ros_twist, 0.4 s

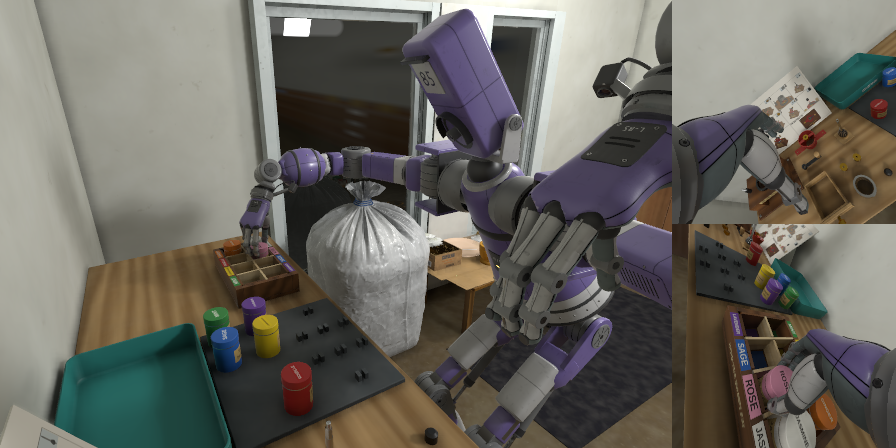R 545 -392 77, 5 -4 -100, 62 78 0, 45, tips 15 14 125, 24 74 126, 6 73 126, -10 43 56. L 436 442 359, 0 0 -100, -100 0 0, 96, tips 15 12 123, 21 -106 124, 4 -106 125, -13 -107 122. Base. Camera 700 628 528, -34 -87 -36, -93 37 -3

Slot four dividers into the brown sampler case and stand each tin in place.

right_twist: {linear: {x: 0.000, y: 0.000, z: 0.000}, angular: {x: 0.00, y: 0.00, z: 0.00}}
right_gripper: {position: 0.057}
right_thumb: {thumb_x: 0.000, thumb_y: -0.011, thumb_z: 0.000}
right_index: {index_x: 0.000, index_y: 0.021, index_z: 0.001}
right_middle: {middle_x: 0.000, middle_y: 0.021, middle_z: 0.001}
right_ring: {ring_x: 0.000, ring_y: -0.003, ring_z: 0.011}
left_twist: {linear: {x: 0.000, y: 0.000, z: 0.000}, angular: {x: 0.00, y: 0.00, z: 0.00}}
left_gripper: {position: 0.096}
left_thumb: {thumb_x: 0.000, thumb_y: 0.000, thumb_z: 0.000}
left_index: {index_x: 0.000, index_y: 0.000, index_z: 0.000}
left_middle: {middle_x: 0.000, middle_y: 0.000, middle_z: 0.000}
left_ring: {ring_x: 0.000, ring_y: 0.000, ring_z: 0.000}
cmd_vel: {linear: {x: 0.000, y: 0.000}, angular: {z: 0.000}}
